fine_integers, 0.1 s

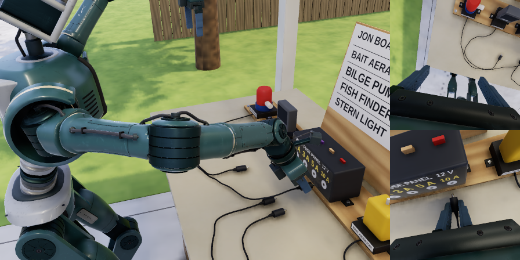R 622 -316 900, 50 -3 -87, -6 -100 0, 16. L 501 208 1212, 0 0 -100, 0 -100 0, 110. Base. Camera 186 -929 1496, 21 84 -50, 96 -28 -7
62234,-31619,90038,30233,-998,8025,1633,50079,20807,121182,31410,20,16,11000,0,0,0

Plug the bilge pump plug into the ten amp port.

63746,-32057,89833,30170,-949,8107,34,50075,20812,121182,31410,20,9,11000,-3,-1,-1
